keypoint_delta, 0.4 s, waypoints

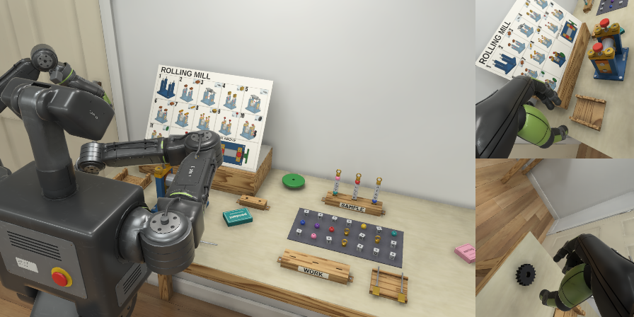R -452 744 1020, 10 94 33, -96 0 29, 34, tips 15 13 124, 15 81 125, 7 43 74, -10 40 66, -21 40 59. L -428 549 1162, 0 100 0, -91 0 -42, 35, tips 15 -22 124, 24 -71 125, 6 -72 125, -10 -40 66, -21 -39 59. Base. Camera 821, 1 51 86, 100 -2 0

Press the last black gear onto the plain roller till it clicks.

R500513499505500499496500502t500500500i500500500m500500500r500500500l500500500 L500500500496499498505499501t500500500i500500500m500500500r500500500l500500500
